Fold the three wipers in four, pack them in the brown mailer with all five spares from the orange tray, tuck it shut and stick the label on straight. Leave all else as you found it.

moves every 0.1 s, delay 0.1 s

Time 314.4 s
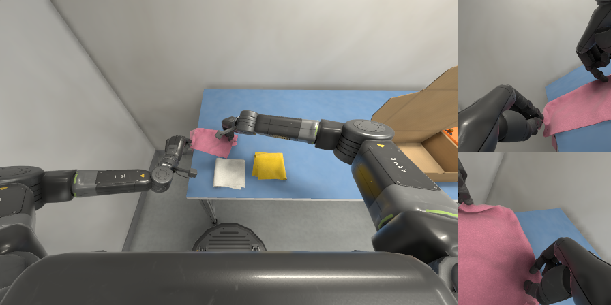C557 R499641364496600506452493587004t516533625i516560626m506543574r490540566l479539559e583578307 L455639350514575564501565424000t517449622i523443627m505459622r487453622l472451610e383582276 E500554

R505501508501495500500
R505500508501495500500
R505500509500495500500t498500499
R504500509500495500500
R503499508500495500500t498499499
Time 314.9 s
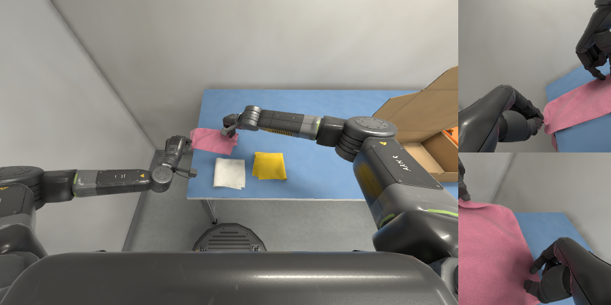C557 R501641368496600506444493583003t516534625i516560626m506543574r490540566l479539559e583576307 L455639350514575564501565424000t517449622i523443627m505459622r487453622l472451610e383582276 E500554

R503499508501495500500t498499500
R502499508501495501500
R502499508500495501500
R502499508500495500500
R502499508500495500500
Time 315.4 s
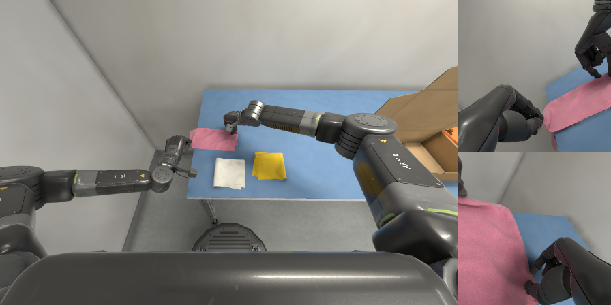C557 R502642373495600506438492578004t514533624i516560626m506543574r490540566l479539559e582574308 L455639350514575564501565424000t517449622i523443627m505459622r487453622l472451610e383582275 E500554

R502499508500494500500
R502500508500495500500
R502500506501496500500t500501500
hold
hold
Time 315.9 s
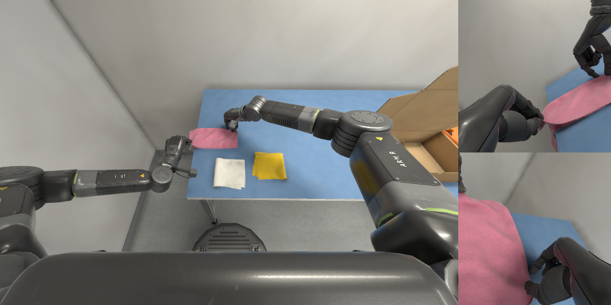C557 R502642377495600505432493573004t514533624i516560626m506543574r490540566l479539559e580573309 L455639350514575564501565424000t517449622i523443627m505459622r487453622l472451610e383582275 E500554

hold
Lt504468478i495531485m500504497
Rt501500500 Lt502480488i497520492m500497500r500495500l499495500
Lt499504498i498505496m499487502r500490500l499489500
Lt497520502i498492499m499482503r500481502l499482501
Lt496522502i496492498m499484503r500487500l500488500
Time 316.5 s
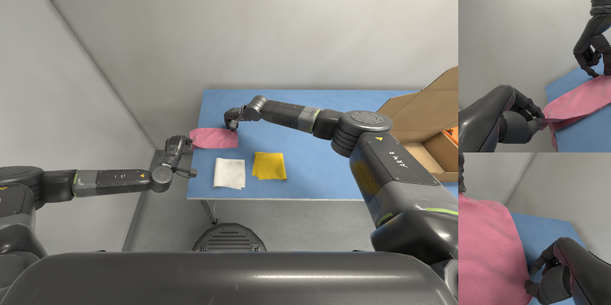C557 R502642377495600506431492572003t515534624i516560626m506543574r490540566l479539559e580573309 L455639350514575564501565424000t519451622i525443627m505456621r487449622l472446609e383582275 E500554

Lt497523503i497492498m499484503l501494499
Lt499508501i499497499l501498499
Rt500499500 Lt500500501i499500500m500496501
Lt501497500i500501501
hold
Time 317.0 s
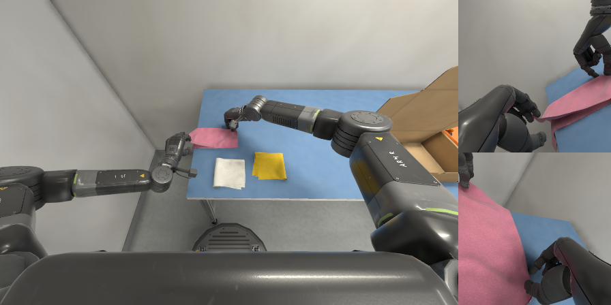C557 R502642377495600506431492572003t515533624i516560626m506543574r490540566l479539559e580573309 L455639350514575564501565424023t515472625i521435625m504435625r487436622l472434609e383582275 E500554

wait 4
R500499499 L496499492t500501500m500499500r500498500l500499500
L490499486t500503500i500497500m500497500r500496500l500497500
R500498499 L487499486500501500500t500508500i500492500m500492500r500491500l500491500e489492489
R501496498 L487498491501503500500t500509500i500491500m500491500r500491500l500491500
R503491498 L487495496502507500500
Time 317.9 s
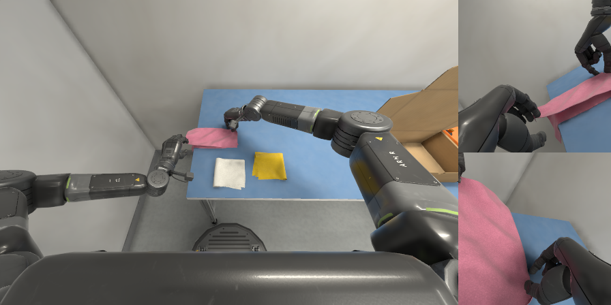C557 R502642377495600505431492572003t515533624i516560626m506543574r490540566l479539559e580573309 L453639347514575564501565424024t515473624i521433626m504433625r487433622l472431609e380581272 E500554

R506486498 L485494496503510501500
R508481497 L485492497504514501500
R509480496 L487492497505515501500
R506486496 L491494498503511501500e491495483
R504494498 Le495505485
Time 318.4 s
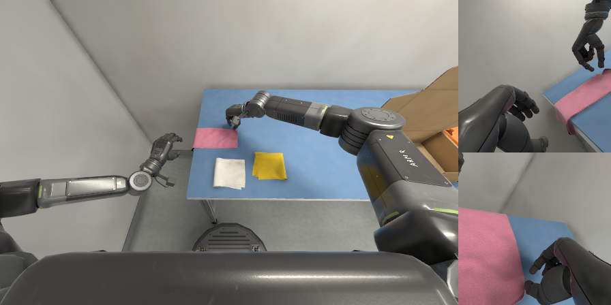C557 R505635376495600506431492572004t515533624i516560626m506543574r490540566l479539559e584570309 L445636345525572565486569429040t515481624i521426626m504425625r487425622l472424609e374574264 E500554

Le498512485
Le499514485
Le500515485
Le501515485
L501498499501500500500e501514485
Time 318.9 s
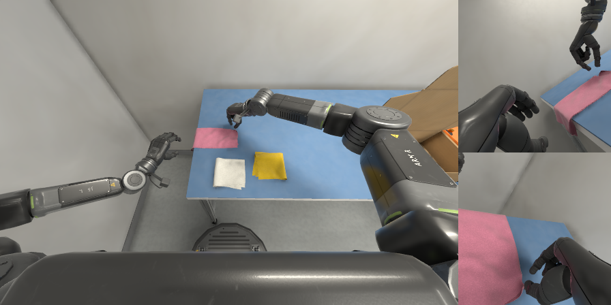C557 R505634376495600505431492572004t515533624i516560626m506543574r490540566l479539559e585569308 L444636344528572564483569430040t515481624i521426626m504425625r487425622l472424609e372579256 E500554

Le502515485
Le503516485
Le504516485
Le504516484
Le505517484
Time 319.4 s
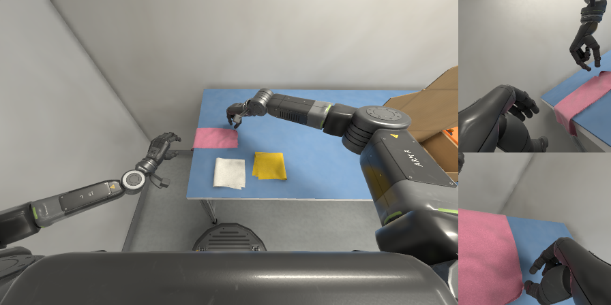C557 R505634376495600506431492572004t515533624i516560626m506543574r490540566l479539559e585569308 L444636344528571564483570430040t515481624i521426626m504425625r487425622l472424609e373586249 E500554

Le507518483
Le508519483
Le509520483
Le510520484
Le512519484
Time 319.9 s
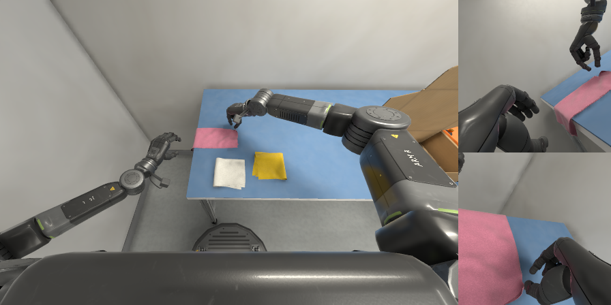C557 R505634376495600506431492572004t515533624i516560626m506543574r490540566l479539559e585570309 L444636345528571564483570430040t515481624i521426626m504425625r487425622l472424609e377595241 E500554

Le513518484
Le513518486
R501498499 L501499500500501500500t500502500i500498500m500498500r500498500l500498500e512517487
R505491497 L498496500502506500500t500505500i500495500m500495500r500495500l500495500e510513488
R509481496 L495492500505512500500
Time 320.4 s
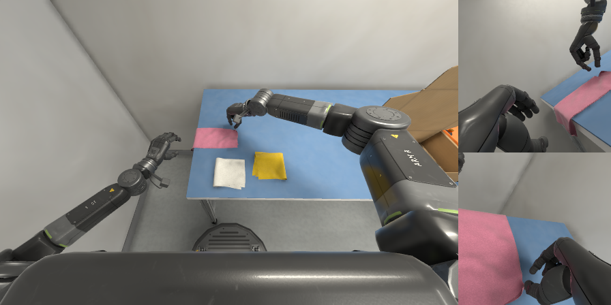C557 R505634376495600505431492572004t515533624i516560626m506543574r490540566l479539559e585569309 L444636344528571564483570430041t515481624i521425626m504425625r487424622l472423609e383604234 E500554

R515476493500501501500 L493490501506516500500
R518474491501502501500 L494491502506516500500
R523473488502504502500 L495489505506516500500
R525473486502505502500e531485486 L496490507506516499500
R528471484503506503500 L496488510507517498500
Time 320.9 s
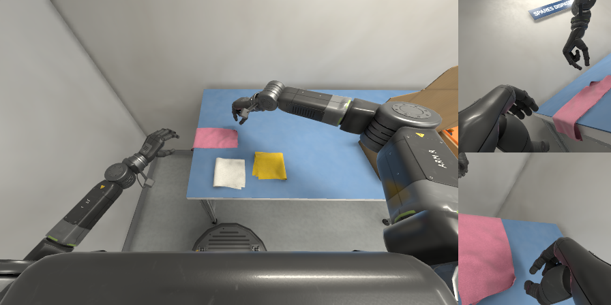C557 R512623373493600507433490573004t515533624i516560626m506543574r490540566l479539559e594564306 L442632346543566562467575443050t515486624i521421626m504421625r487420622l472419609e389610230 E500554

R528471484503506503500 L497489511507517498500
R528472483503506503500 L497488512507516498500
R527473483503506503500 L497488513506516498500
R525474484503505503500 L498489513506516497500
R522476485503505502500 L499489512506516497500
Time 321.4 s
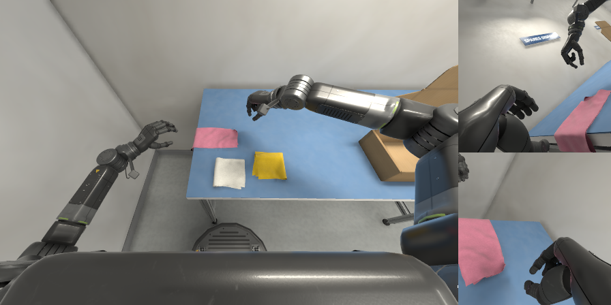C557 R525609365489598514442483579004t515533624i516560626m506543574r490540566l479539559e610559296 L440626351562557554457582463050t515486624i521421626m504421625r487420622l472419609e392613242 E500554

R519478487503504502500 L501490511506515497500
R517480487503504502500 L503490512505515497500
R516481487502503502500 L505491512504514496500
R515482487502503502500 L506491512503514495500
R513484488502503501500 L507492511503513495500
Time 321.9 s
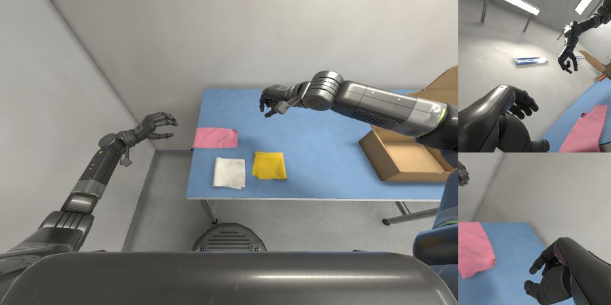C557 R535599359487597520448476582004t515533624i516560626m506543574r490540566l479539559e620556286 L441621357577548541455587483050t515486624i521421626m504421625r487420622l472419609e397611260 E500554

R512485489502503501500 L507492511503512495500
R511487490502502501500e509493487 L507492511503511495500
R510488491502502501500 L508493510502510495500
R508490492502502501500 L508494509502509496500
R506491492 L507495507501508497500
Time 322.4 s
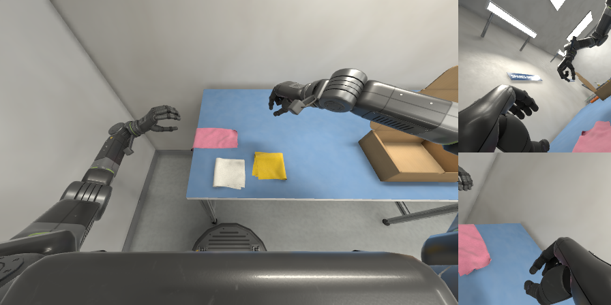C557 R540593354486596524452472583004t515533624i516560626m506543574r490540566l479539559e625554279 L445618362588539526461592496050t515486624i521421626m504421625r487420622l472419609e405606279 E500554

R504494494501501501500 L504495504501505498500
hold
hold
hold
hold
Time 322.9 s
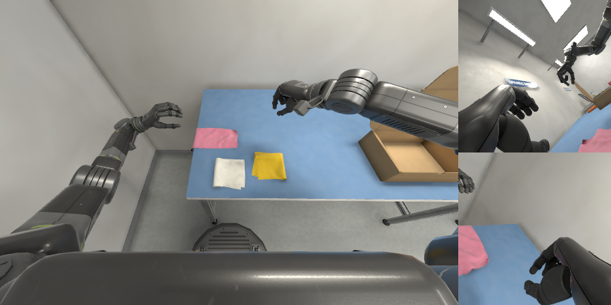C557 R542590352485595526454470584004t515533624i516560626m506543574r490540566l479539559e627553276 L447616364591536520464593500050t515486624i521421626m504421625r487420622l472419609e410602287 E500554

hold
R499499499
hold
R499499499 L499499499
hold
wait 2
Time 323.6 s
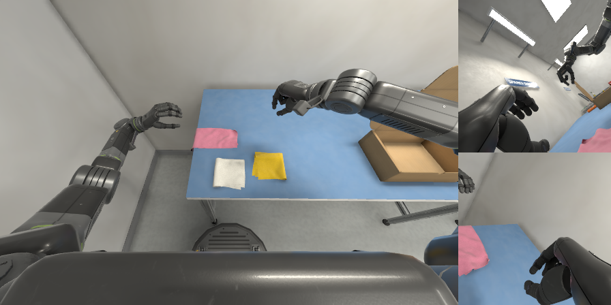C557 R542590352485595526454470584004t515533624i516560626m506543574r490540566l479539559e627554276 L447616364591536520464593500050t515486624i521421626m504421625r487420622l472419609e410601287 E500554

R500501499 L500501499
R500506499e500517501 L500507499e499507501
R500515500e499534503 L501515499e496517500
R500524500e499545503 L500523500499500500500e494525499
R500529500e499546503 L500528500e495526501
R500527499500500500500e499542503 L499527500e495526501
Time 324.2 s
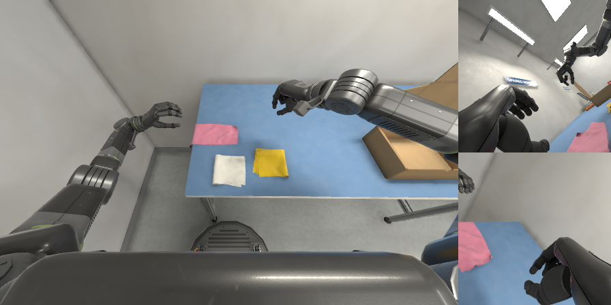C558 R542591351485596525454471584004t515533624i516560626m506543574r490540566l479539559e626558275 L447617362591536520463593499050t515486624i521421626m504421625r487420622l472419609e409600285 E500554

R500524499e499538504 L500525499e494527499
R500520499e499534504 L500520499e492527497
R499519499e499532505 L500520499e492527497
R499522499e499535505 L499521499e492527498
R500521499e499535505 L500521499e491527498
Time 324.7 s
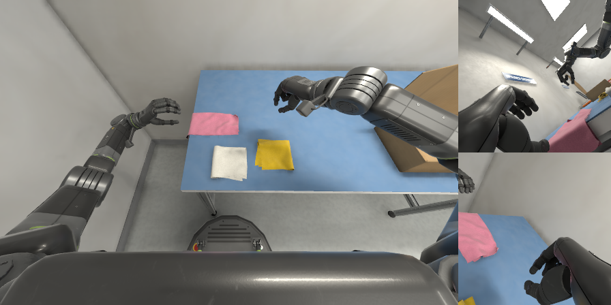C560 R542591346485596525454471584004t515533624i516560626m506543574r490540566l479539559e626565271 L447617357591536520463593499050t515486624i521421626m504421625r487420622l472419609e405602279 E500554

R500521498e499537505 L500520499e490527497
R500516498e499536506 L500516499e488526496
R500510498e498533507 L500509498e487522496
R500502499e497521505 L500501498501500500500e490511497
Re498509503
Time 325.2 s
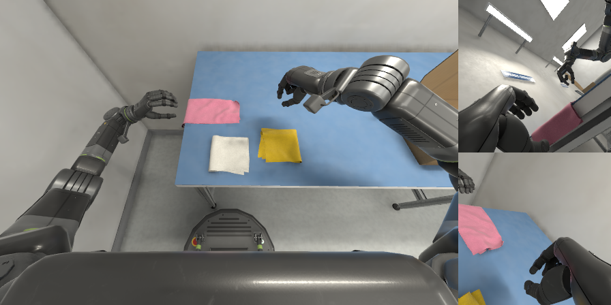C564 R542587338485596525454470584004t515533624i516560626m506543574r490540566l479539559e626569266 L447613349591536520463593499050t515486624i521421626m504421625r487420622l472419609e400601270 E500554

R500497498
hold
hold
L503502500l500499500
L505503500t500506500i500494500m500494500r500494500l500494500
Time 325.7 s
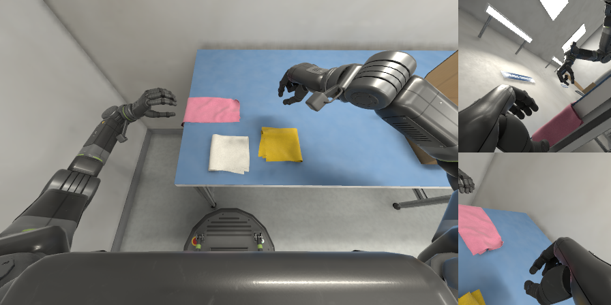C564 R542586338485596526454470584004t515533624i516560626m506543574r490540566l479539559e626570267 L447612349591536520463593500050t515486624i521421626m504421625r487420622l472419609e399601269 E500554

L507505499
L507505499
L507504499
L507503499
L508503499
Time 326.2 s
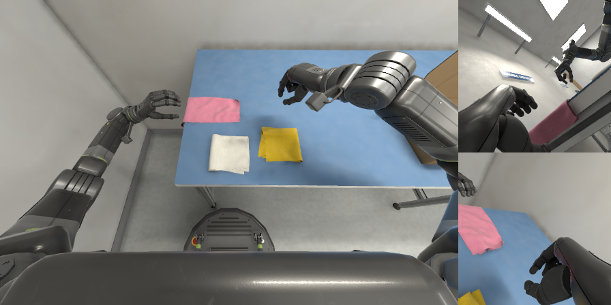C564 R542586338485596525454471584004t515533624i516560626m506543574r490540566l479539559e626570267 L450614349591536520464593500061t515491624i521415626m504415625r487414622l472413609e400603269 E500554

L509504499
L509503499
L508502499
L509501499500500499500
L509500499
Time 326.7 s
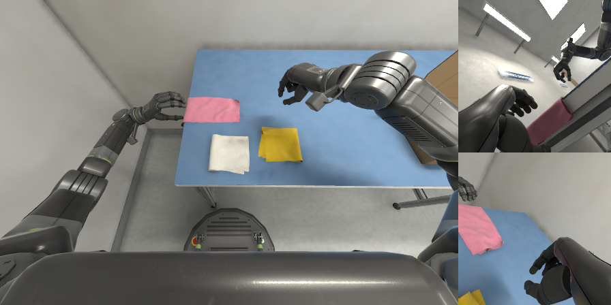C564 R542586338485596525454471584004t515533624i516560626m506543574r490540566l479539559e626570267 L454616349591536520463593500061t515491624i521415626m504415625r487414622l472413609e402604269 E500554

L511500498
L512499499
L513500499
L512499499
L511499499
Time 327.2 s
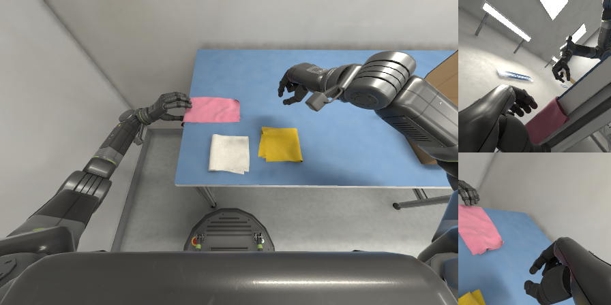C564 R542586338485596525454471584004t515533624i516560626m506543574r490540566l479539559e626570267 L460616349591535520464593500061t515491624i521415626m504415625r487414622l472413609e404605269 E500554

L509499499
L505498499
L503497499
L500494500
L498493499
